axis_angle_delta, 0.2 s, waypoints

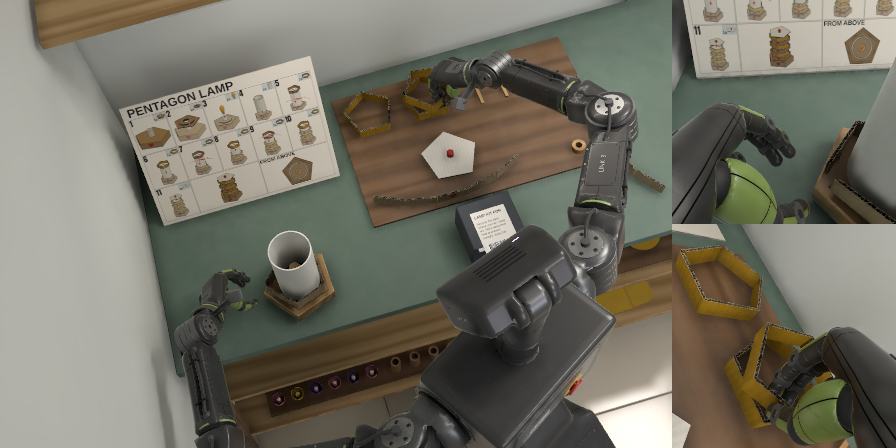R 588 -483 57, 9 0 -100, 99 11 9, 0, tips 15 39 124, 23 56 125, 7 53 125, -10 40 63, -21 39 57. L 567 160 66, -18 -55 -82, -95 30 1, 39, tips 15 -20 124, 24 -73 126, 6 -74 125, -10 -40 66, -21 -39 59. Base. Camera -182 429 1740, 38 -27 -88, -71 -70 -9

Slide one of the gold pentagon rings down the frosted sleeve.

right position: -0.1 0.1 0.0; rotation: -0.06 -0.12 -0.99 0.5; gripper: 0.0; thumb: 0.0 0.8 -0.3; index: -0.1 -0.4 -0.1; middle: 0.0 -0.4 -0.2; ring: 0.0 0.0 -0.5; little: 0.0 0.1 -0.4
left position: 0.1 0.0 0.0; rotation: -0.19 -0.01 -0.98 0.4; gripper: 3.9; thumb: 0.0 0.0 0.1; index: 0.0 0.1 0.0; middle: 0.0 0.0 0.0; ring: 0.0 0.0 -0.1; little: 0.0 0.0 0.0
base: 0.0 0.0 -0.1
